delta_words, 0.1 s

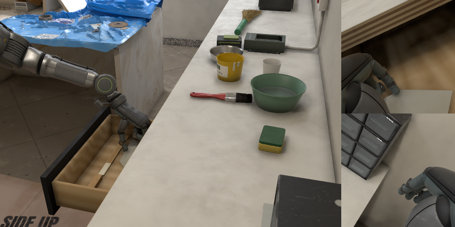R -196 402 12, 0 100 0, 96 0 -27, 114, tips 18 -13 147, 25 124 148, 5 125 149, -15 125 145, -33 123 122. L -134 775 1106, -5 98 -21, -97 0 23, 36, tips 18 -20 146, 19 -94 149, 8 -53 74, -12 -51 67, -26 -49 61. Camera 1526, -1 50 87, 100 1 0

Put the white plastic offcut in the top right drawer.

R right 0 tipaway 0 L up 7 tipaway 0 open 2t501502500i500498501m500500501r500500500l501500500
